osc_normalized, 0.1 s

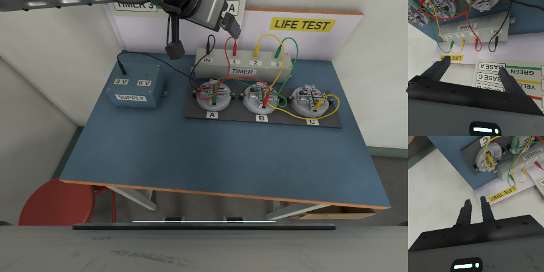R 351 -419 199, 74 0 -67, 20 95 22, 22. L 527 -20 226, 62 -42 -67, 56 83 0, 110. Base. Head 0 60. Camera 106 0 451, 50 0 -87, 0 -100 0

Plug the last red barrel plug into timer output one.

[0.000, 0.000, 0.000, 0.000, 0.000, 0.000, 0.60, -0.016, 0.018, 0.008, 0.000, 0.000, 0.000, -1.00, 0.000, 0.000, 0.000, 0.000, 0.000]
